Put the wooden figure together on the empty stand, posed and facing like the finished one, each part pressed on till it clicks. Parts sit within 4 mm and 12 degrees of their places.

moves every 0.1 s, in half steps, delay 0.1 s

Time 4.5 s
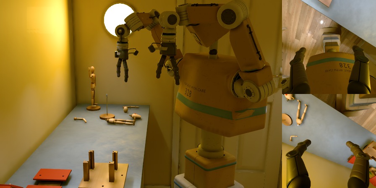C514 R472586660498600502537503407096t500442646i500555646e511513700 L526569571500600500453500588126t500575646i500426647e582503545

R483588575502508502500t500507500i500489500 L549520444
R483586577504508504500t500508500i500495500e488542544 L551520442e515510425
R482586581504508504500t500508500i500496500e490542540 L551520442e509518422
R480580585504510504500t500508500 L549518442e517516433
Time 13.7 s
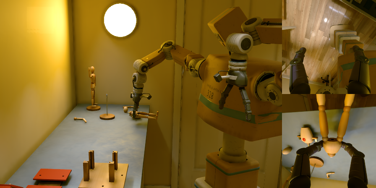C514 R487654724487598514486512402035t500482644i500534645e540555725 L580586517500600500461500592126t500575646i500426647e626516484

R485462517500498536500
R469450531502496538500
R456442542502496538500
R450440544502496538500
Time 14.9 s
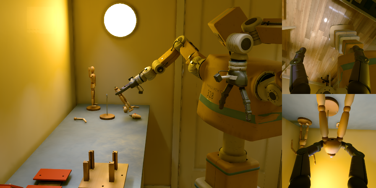C514 R459624747414550511488501401035t500482644i500534645e559549730 L580586517500600500461500592126t500575646i500426647e626516484

R461476528502496552500
R463484524502494550500
R465496516502494546500
R466508506502496538500
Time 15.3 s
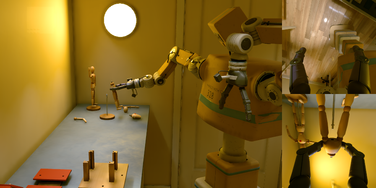C514 R450620754402516508492499400035t500482644i500534645e553564732 L580586517500600500461500592126t500575646i500426647e626516484

R470514495499496528500
R474514493499498518500
R482508497500500510500
R490504498
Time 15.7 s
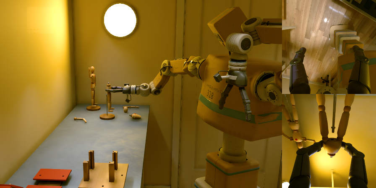C514 R443623753400499505495498400035t500482644i500534645e541583726 L580586517500600500461500592126t500575646i500426647e626516484

R496500500t500528487i500452477
hold
R502498498
hold
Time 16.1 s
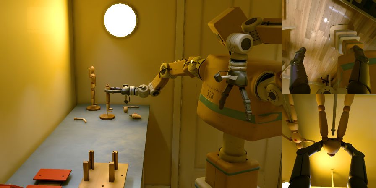C514 R442623753400498506494498400035t500481645i500533645e539586725 L580586517500600500461500592126t500575646i500426647e626516484

R502496498
hold
Rt500530485i500454478
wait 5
R500496498
R498496498
R496494496500498502500
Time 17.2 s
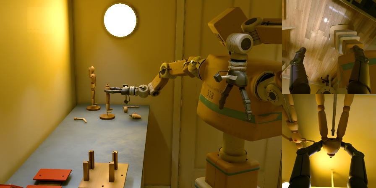C514 R441624753400498506494498400034t500481645i500532645e539586725 L580586517500600500461500592126t500575646i500426647e626516484

R496494496
hold
hold
hold
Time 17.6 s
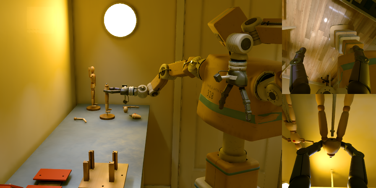C514 R440623753400497505495498400034t500481645i500532645e539588724 L580586517500600500461500592126t500575646i500426647e626516484

hold
R502496498
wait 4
R502496500502500500500
R502498498
R504500498
R504502498
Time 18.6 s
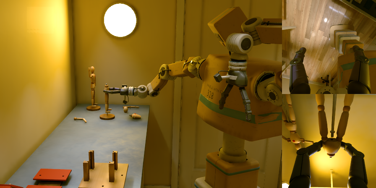C514 R440624753400497505495499400034t500481645i500532645e538588724 L580586517500600500461500592126t500575646i500426647e626516484

R504504498
R502506498
R502506498
R502506500
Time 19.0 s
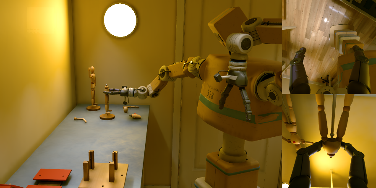C514 R440626753400497505495499400034t500481645i500532645e538590723 L580586517500600500461500592126t500575646i500426647e626516484

R504504500
R504504498
R504502498
R502500498
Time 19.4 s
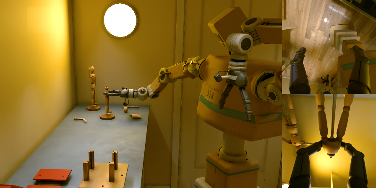C514 R440628753400497505495499400034t500481645i500532645e538593722 L580586517500600500461500592126t500575646i500426647e626516484

R502500498
R502498498500500498500
hold
hold
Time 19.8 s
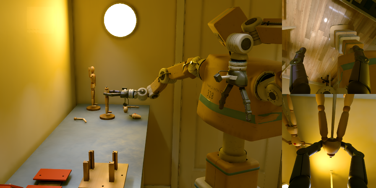C514 R440628753400498505495499400034t500481645i500532645e538593722 L580586517500600500461500592126t500575646i500426647e626516484

R504502500
R504506500
R504510498
R504514498
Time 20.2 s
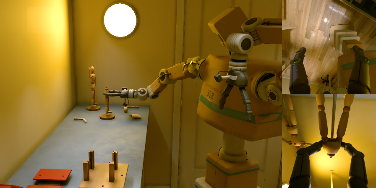C514 R440628753400497505495499400034t500481645i500532645e538594721 L580586517500600500461500592126t500575646i500426647e626516484

R502518498
R504520498
R504522498
R504520498t500531483i500454480
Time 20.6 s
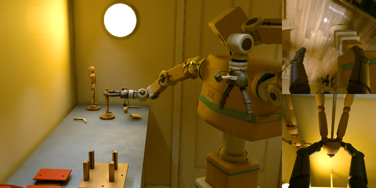C514 R440629753400496505495499400034t500481645i500532645e538597720 L580586517500600500461500592126t500575646i500426647e626516484

R504514498
R504506498
R504500498
R504496498
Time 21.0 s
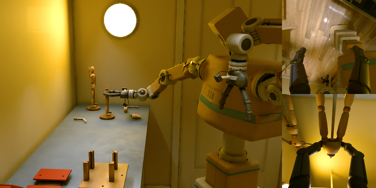C514 R440629753400497505495499400034t500481645i500532645e538596721 L580586517500600500461500592126t500575646i500426647e626516484

R504494498
hold
hold
Rt500524489i500464487
Rt500509497i500487498
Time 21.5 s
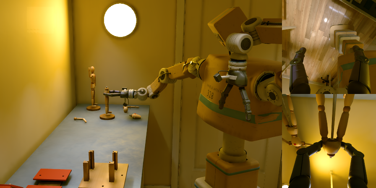C514 R440629753400498505495499400034t500481645i500532645e538593722 L580586517500600500461500592126t500575646i500426647e626516484

Rt500499500i500501500
Rt500497500i500503500
Rt500496500i500504500
Rt500481500i500512500
Rt500479500i500510501
Rt500486501i500504501
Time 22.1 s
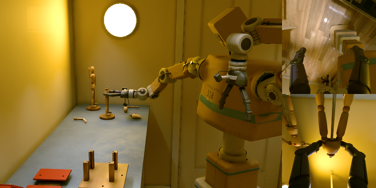C514 R440629753400498505495499400048t500473646i500538646e538593722 L580586517500600500461500592126t500575646i500426647e626516484

Rt500496500i500497500
Ri500496500
Rt500501500
hold
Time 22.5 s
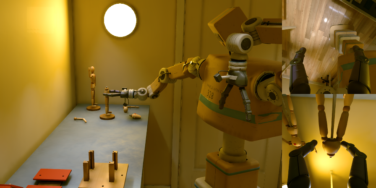C514 R440629753400498505495499400064t500460646i500540646e538593722 L580586517500600500461500592126t500575646i500426647e626516484

R504494498
R514488499500500498500
R526484499500500494500
R536488498499500480500
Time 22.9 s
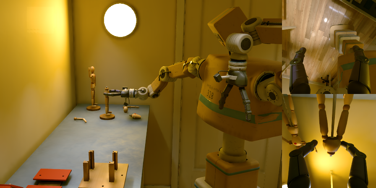C514 R442628753400499505495499400063t500460646i500540646e538591723 L580586517500600500461500592126t500575646i500426647e626516484

R542496496499500468500
R550512492498500458500
R554528490496498450500
R557534487496498448500
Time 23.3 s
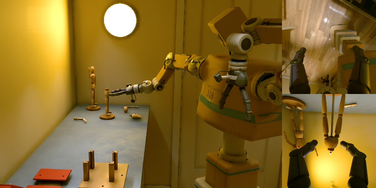C514 R451630752403524506494499400063t500460646i500540646e547573730 L580586517500600500461500592126t500575646i500426647e626516484

R559536487496498448500
R560538489498500448500
R562536491498500450500
R568532491496500450500e514462495
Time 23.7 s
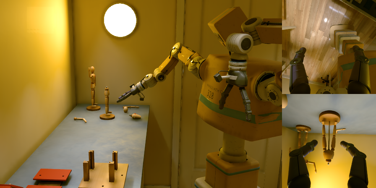C514 R463640750419558505494499400063t500460646i500540646e556559732 L580586517500600500461500592126t500575646i500426647e626516484

R572528491496500452500e510470496
R578526490498500452500
R582522490498500454500
R580518490498502456500
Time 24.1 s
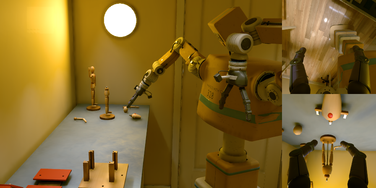C514 R479647748443582503494499400063t500460646i500540646e558551731 L580586517500600500461500592126t500575646i500426647e626516484

R568516491498502458500
R548512494498500460500
R528510497498500464500
R512508499499500472500
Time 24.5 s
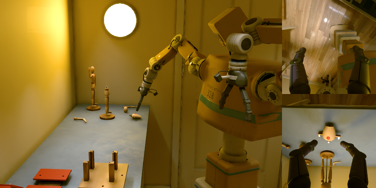C514 R492651746470595502493500400063t500460646i500540646e555547728 L580586517500600500461500592126t500575646i500426647e626516484

R504506500499500480500
R502502500500502490500
R502500498500502496500
R502498500500500498500
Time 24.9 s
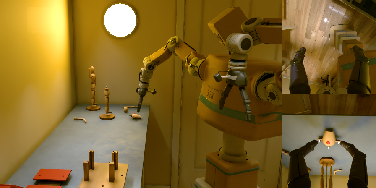C514 R493652746482598501492500400063t500460646i500540646e549549727 L580586517500600500461500592126t500575646i500426647e626516484

R502498500
hold
hold
hold
R502502498
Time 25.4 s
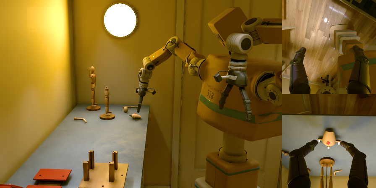C514 R493653746483598501493500400063t500460646i500540646e548550727 L580586517500600500461500592126t500575646i500426647e626516484

R500508498
R498516500
R498522500
R496530500
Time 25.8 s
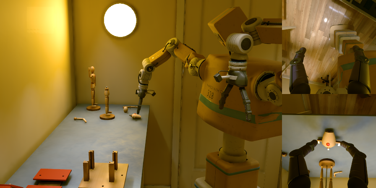C514 R493656746483598501493500400063t500460646i500540646e547552728 L580586517500600500461500592126t500575646i500426647e626516484

R496534500
R498530500
R498522498
R500514500
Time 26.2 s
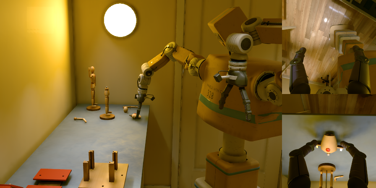C514 R492663746483598501493500400063t500460646i500540646e545558728 L580586517500600500461500592126t500575646i500426647e626516484

R500508500
hold
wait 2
Rt500505500i500495500
hold
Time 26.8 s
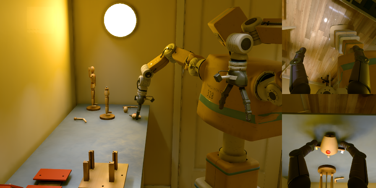C514 R491665746483598501493500400063t500460646i500540646e544560728 L580586517500600500461500592126t500575646i500426647e626516484

Rt500505500i500495500
Rt500505500i500495500
Rt500505500i500495500
Rt500505500i500495500
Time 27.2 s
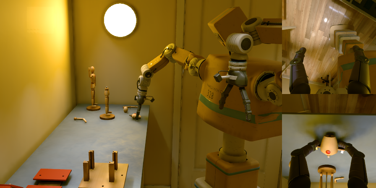C514 R491665746483598501493500400052t500466646i500535646e544560728 L580586517500600500461500592126t500575646i500426647e626516484

Rt500505500i500495500
Rt500505500i500495500
Rt500501500i500499500
Rt500513496i500481495
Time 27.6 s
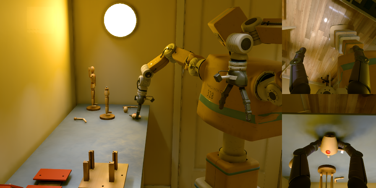C514 R491665746483598501493500400042t500471646i500530647e544560728 L580586517500600500461500592126t500575646i500426647e626516484

Rt500525490i500463485
Rt500534484i500452475
R504494498i500454476
R504488498t500534484i500453475
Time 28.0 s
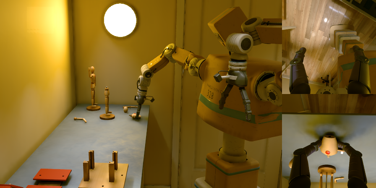C514 R491665746483598501493500400037t500474645i500527646e544560728 L580586517500600500461500592126t500575646i500426647e626516484

R502478500t500533485
R502468500
R502466498
R504472498
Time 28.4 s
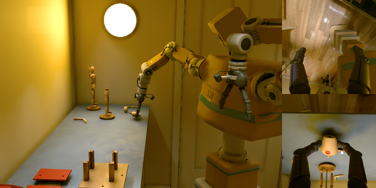C514 R491661746483598501492500400037t500474645i500527646e545557728 L580586517500600500461500592126t500575646i500426647e626516484

R502480500
R502488500
hold
hold
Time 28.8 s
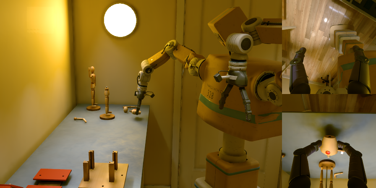C514 R491658746483598501493500400037t500474645i500527646e546555728 L580586517500600500461500592126t500575646i500426647e626516484

hold
R504488498502502506500
R506482498505502514500
R508480498507504526500
R508482498508504538500
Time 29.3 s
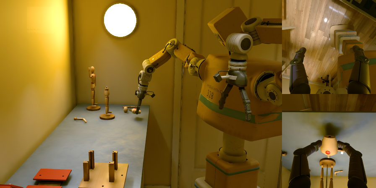C514 R491656746478598503492501400037t500474645i500527646e548552728 L580586517501600500461500592126t500575646i500426647e626516484

R502476498508506548500
R492468496510506554500
R482454497510506554500
R472444497510506552500
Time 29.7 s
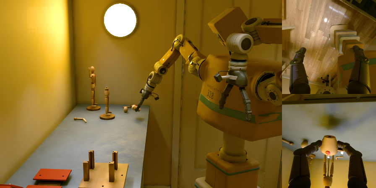C514 R490651746448585511487505401037t500474645i500527646e560546729 L580586517500600500461500592126t500575646i500426647e626516484

R464436496508506548500
R458430498508504546500
R456428498508504544500
R454430498506504544500
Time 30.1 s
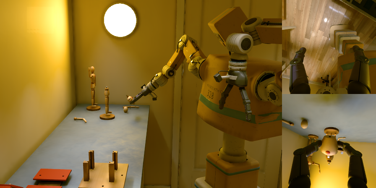C514 R482638746423561519481505402037t500474645i500527646e566547731 L580586517500600500461500592126t500575646i500426647e626516484

R450432498506504544500
R444432501508502544500
R440436503508502542500
R436442507508502540500
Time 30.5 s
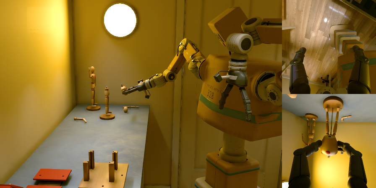C514 R470623746408533523477503403037t500474645i500527646e566554733 L580586517500600500461500592126t500575646i500426647e626516484

R430448507506502540500
R432458509506502536500
R434470509505502530500
R442482511503502522500
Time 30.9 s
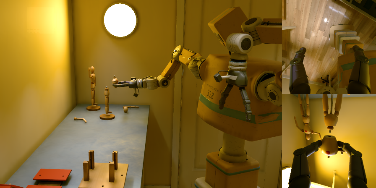C514 R455612748403505525475501403037t500474645i500527646e556565733 L580586517500600500461500592126t500575646i500426647e626516484

R456492510
R466496508500500506500
R480496505
R492498502
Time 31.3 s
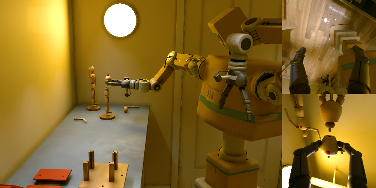C514 R444610751403495526474499403037t500474645i500527646e548572730 L580586517500600500461500592126t500575646i500426647e626516484

R498498500
hold
hold
hold
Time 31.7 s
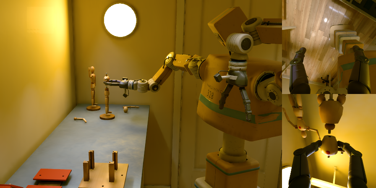C514 R442610751404494526474499403037t500474645i500527646e547573730 L580586517500600500461500592126t500575646i500426647e626516484

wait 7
R502496500
R502498500502500498500
R504502500502498496500
R504502500
R504504500
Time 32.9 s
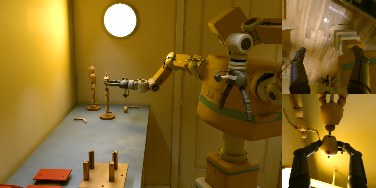C514 R442611751403496525475500403037t500474645i500527646e547573730 L580586517500600500461500592126t500575646i500426647e626516484

R502506498
R502506498
R502506498
R504504500
